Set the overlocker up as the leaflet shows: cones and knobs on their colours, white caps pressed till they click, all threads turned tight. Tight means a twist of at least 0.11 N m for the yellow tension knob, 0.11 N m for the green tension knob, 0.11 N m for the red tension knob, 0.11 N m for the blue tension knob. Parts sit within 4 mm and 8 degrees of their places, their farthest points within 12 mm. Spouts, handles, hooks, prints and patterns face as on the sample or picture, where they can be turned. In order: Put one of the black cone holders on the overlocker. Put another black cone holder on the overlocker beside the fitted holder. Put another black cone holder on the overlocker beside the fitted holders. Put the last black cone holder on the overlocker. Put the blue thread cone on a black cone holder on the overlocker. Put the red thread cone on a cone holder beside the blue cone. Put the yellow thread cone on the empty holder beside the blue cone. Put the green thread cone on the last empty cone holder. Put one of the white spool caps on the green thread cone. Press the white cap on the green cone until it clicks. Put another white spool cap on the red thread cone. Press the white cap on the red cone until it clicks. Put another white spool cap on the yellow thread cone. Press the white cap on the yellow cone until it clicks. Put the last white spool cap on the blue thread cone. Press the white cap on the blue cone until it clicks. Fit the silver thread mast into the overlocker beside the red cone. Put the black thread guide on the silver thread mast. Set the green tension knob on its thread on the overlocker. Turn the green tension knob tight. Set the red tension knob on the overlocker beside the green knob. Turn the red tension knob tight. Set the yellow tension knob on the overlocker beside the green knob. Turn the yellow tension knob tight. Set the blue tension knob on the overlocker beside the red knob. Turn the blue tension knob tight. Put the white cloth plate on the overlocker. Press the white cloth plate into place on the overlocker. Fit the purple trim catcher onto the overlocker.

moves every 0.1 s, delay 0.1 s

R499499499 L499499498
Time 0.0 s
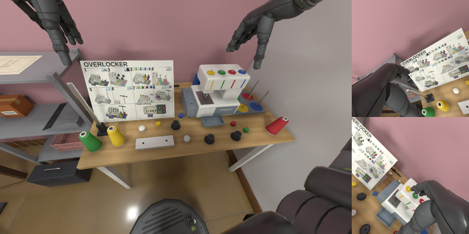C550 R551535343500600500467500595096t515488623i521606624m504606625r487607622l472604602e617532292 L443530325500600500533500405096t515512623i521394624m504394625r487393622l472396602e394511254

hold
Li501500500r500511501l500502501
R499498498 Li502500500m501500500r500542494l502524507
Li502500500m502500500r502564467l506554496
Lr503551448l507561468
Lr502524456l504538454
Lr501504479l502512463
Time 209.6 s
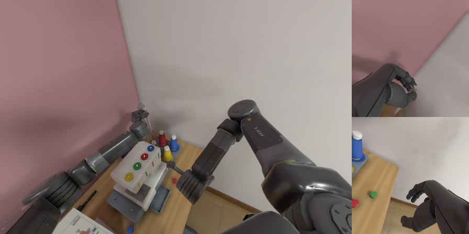C540 R525645309500600500565500576040t515519625i524574625m506575626r490540566l479539560e563569334 L454611393535540585593498463004t514464625i525444625m507445626r490458559l479459553e414597281

L500499497502502502500
L500499496502502502500e495498499
L500499496501502502500
L499498496501502503500t502493498i499503499r500501501l500500501
hold
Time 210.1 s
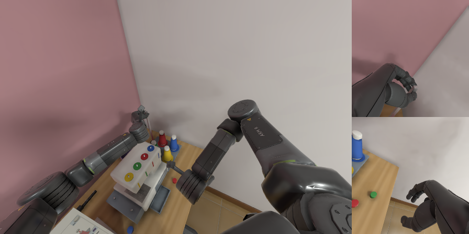C540 R525645309500600500565500576040t515519625i524574625m506575626r490540566l479539560e563569334 L454611392536540584591502460004t514464625i524444625m507445626r490458559l479459553e411596280

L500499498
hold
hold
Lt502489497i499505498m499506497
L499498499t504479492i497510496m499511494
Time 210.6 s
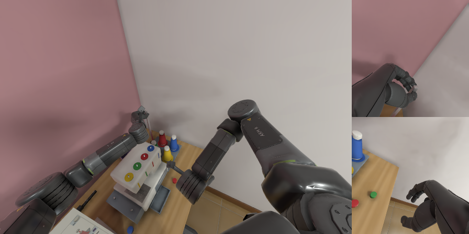C540 R525645309500600500565500576040t515519625i524574625m506575626r490540566l479539560e563569334 L454611392536540584591503459004t515464625i524444625m507445626r490459559l478459554e411596280

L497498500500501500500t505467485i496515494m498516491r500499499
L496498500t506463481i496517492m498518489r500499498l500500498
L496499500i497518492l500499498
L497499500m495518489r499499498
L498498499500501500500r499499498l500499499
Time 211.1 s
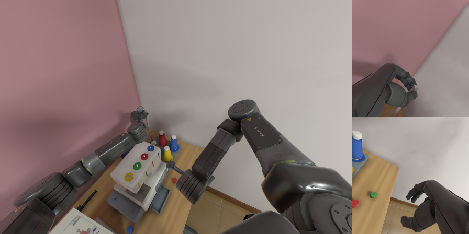C540 R525645309500600500565500576040t515519625i524574625m506575626r490540566l479539560e563569334 L453611392537540584591503459001t515463625i529448624m508445626r490458557l478459552e411596280

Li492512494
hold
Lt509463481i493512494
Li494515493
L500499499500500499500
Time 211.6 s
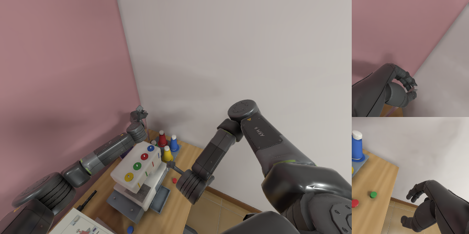C540 R525645309500600500565500576040t515519625i524574625m506575626r490540566l479539560e563569334 L453611392538540584591503458002t514462624i524446625m507445625r489457556l478458551e410596279

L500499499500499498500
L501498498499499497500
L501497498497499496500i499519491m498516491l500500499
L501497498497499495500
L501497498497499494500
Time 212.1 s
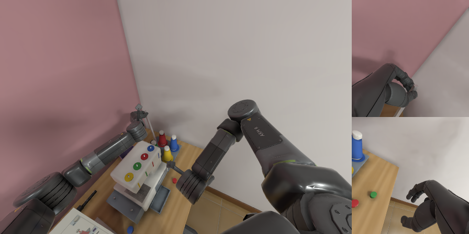C540 R525645309500600500565500576040t515519625i524574625m506575626r490540566l479539560e563569334 L453610392539540583591497459001t517462624i520444625m507447625r489457556l478458551e411596280

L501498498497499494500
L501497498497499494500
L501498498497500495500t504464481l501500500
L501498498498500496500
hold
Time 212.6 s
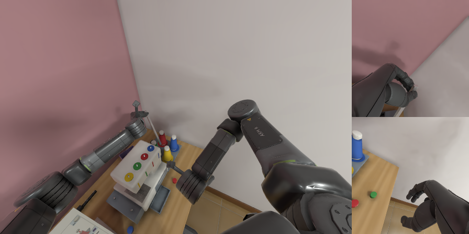C540 R525645309500600500565500576040t515519625i524574625m506575626r490540566l479539560e563569334 L454610392542541581591485461001t516462624i520445625m507447625r489457556l478458551e411596280

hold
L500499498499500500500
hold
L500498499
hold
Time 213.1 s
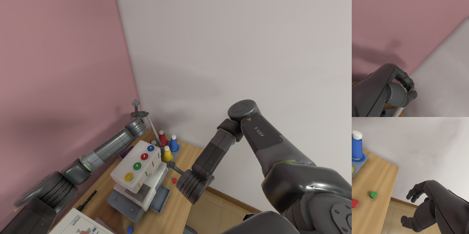C540 R525645309500600500565500576040t515519625i524574625m506575626r490540566l479539560e563569334 L454610391542541581591484461002t516462624i520445625m507447625r489457556l478458551e411595280

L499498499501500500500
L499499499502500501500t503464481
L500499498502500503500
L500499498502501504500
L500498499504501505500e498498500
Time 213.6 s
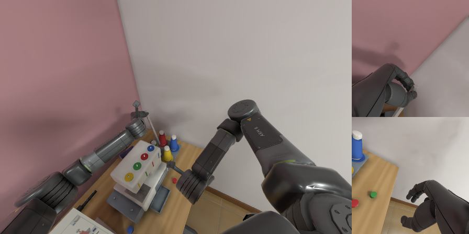C540 R525645309500600500565500576040t515519625i524574625m506575626r490540566l479539560e563569334 L455610391541541582591488461002t516462624i520445625m507447625r489457556l478458551e411596280

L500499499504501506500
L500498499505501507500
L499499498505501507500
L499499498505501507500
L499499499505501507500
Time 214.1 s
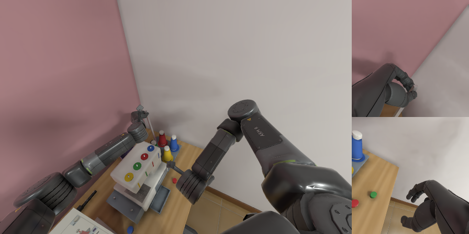C540 R525645309500600500565500576040t515519625i524574625m506575626r490540566l479539560e563569334 L454610391538539584591502458002t516462624i520445625m507447625r489457556l478458551e411596279

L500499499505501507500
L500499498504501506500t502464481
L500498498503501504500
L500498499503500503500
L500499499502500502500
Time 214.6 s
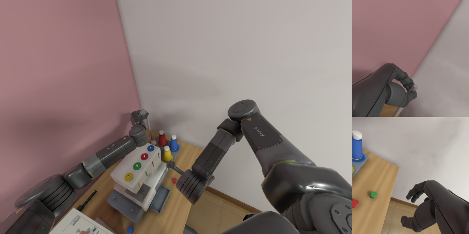C540 R525645309500600500565500576040t515519625i524574625m506575626r490540566l479539560e563569334 L454610392535536587589516457002t515462624i520445625m507447625r489457556l478458551e411597279

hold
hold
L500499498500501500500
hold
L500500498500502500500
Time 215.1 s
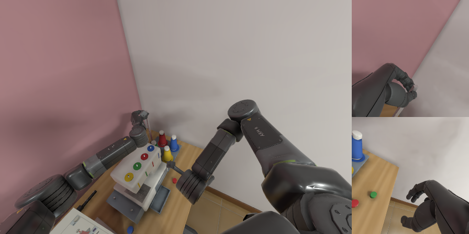C540 R525645309500600500565500576040t515519625i524574625m506575626r490540566l479539560e563569334 L455610392536536586589517457002t515462624i520445625m507447625r489457556l478458551e411597279

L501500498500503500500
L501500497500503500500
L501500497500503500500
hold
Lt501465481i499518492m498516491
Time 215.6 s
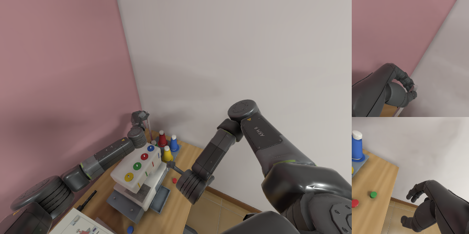C540 R525645309500600500565500576040t515519625i524574625m506575626r490540566l479539560e563569334 L455611391540536584586517452002t515462624i520445625m507447625r489457556l478458551e409598278

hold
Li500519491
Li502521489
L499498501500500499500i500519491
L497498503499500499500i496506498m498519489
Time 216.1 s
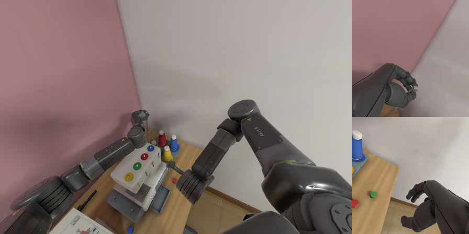C540 R525645309500600500565500576040t515519625i524574625m506575626r490540566l479539560e563569334 L455611391540536584586516452001t511462624i526449624m507444626r489457556l478458551e409598278

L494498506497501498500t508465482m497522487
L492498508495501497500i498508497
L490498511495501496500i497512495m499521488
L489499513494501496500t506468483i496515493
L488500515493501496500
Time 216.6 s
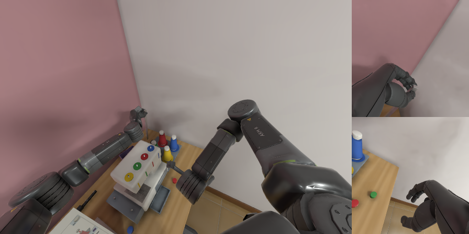C540 R525645309500600500565500576040t515519625i524574625m506575626r490540566l479539560e563569334 L452611396543540581586508450001t512460623i525445626m506443627r489457556l478458551e409595279

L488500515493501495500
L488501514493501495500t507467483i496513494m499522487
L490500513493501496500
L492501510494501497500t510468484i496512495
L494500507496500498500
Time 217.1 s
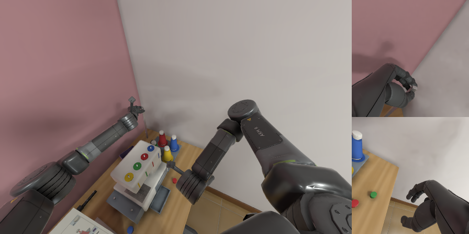C540 R525645309500600500565500576040t515519625i524574625m506575626r490540566l479539560e563569334 L446612404548547574585494448001t510460623i526446625m505443627r489457556l478458551e411589284

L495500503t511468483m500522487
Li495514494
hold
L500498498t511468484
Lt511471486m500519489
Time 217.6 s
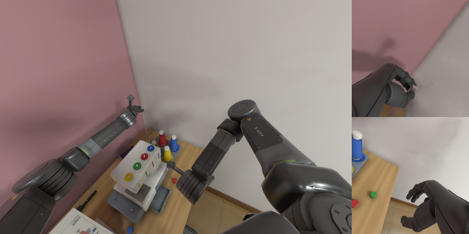C540 R525645309500600500565500576040t515519625i524574625m506575626r490540566l479539560e563569334 L445613406549548573585492449001t511460623i524444626m505443627r489457556l478458551e412587285

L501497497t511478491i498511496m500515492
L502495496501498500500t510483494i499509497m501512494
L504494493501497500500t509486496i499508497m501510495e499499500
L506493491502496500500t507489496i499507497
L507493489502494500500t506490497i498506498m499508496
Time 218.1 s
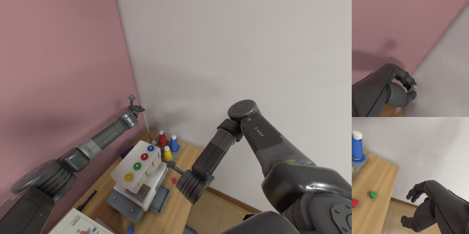C540 R525645309500600500565500576040t515519625i524574625m506575626r490540566l479539560e563569334 L446611404546547576587493452003t515462624i525444626m506445626r489457556l478458551e412587285

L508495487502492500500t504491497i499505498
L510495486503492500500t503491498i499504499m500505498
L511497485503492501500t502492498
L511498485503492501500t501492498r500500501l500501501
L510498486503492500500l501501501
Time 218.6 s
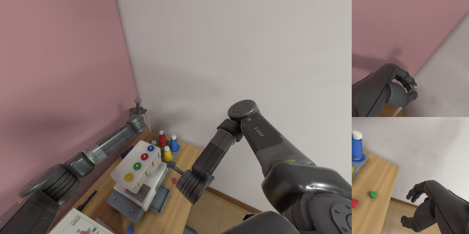C540 R525645309500600500565500576040t515519625i524574625m506575626r490540566l479539560e563569334 L451609398534544583593495464004t517464625i525444626m506445626r489457556l478458551e414591284

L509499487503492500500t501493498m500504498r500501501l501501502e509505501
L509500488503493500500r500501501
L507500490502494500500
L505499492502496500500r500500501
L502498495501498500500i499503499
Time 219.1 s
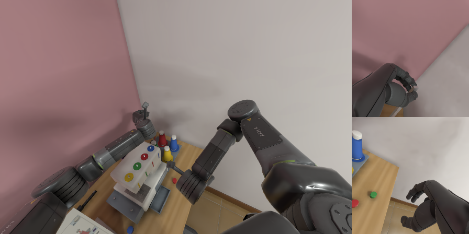C540 R525645309500600500565500576040t515519625i524574625m506575626r490540566l479539560e563569334 L455610392523540589597497476004t516464625i525444626m507445626r490458558l478459553e418595284

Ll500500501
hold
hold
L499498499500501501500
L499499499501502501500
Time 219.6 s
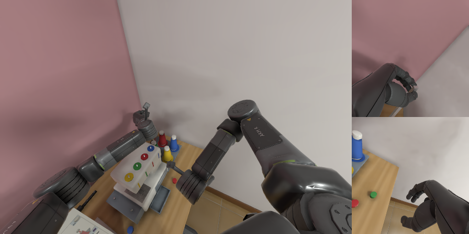C540 R525645309500600500565500576040t515519625i524574625m506575626r490540566l479539560e563569334 L455610392522539589597497477004t516464625i524444626m507445626r490458559l478459553e419595284

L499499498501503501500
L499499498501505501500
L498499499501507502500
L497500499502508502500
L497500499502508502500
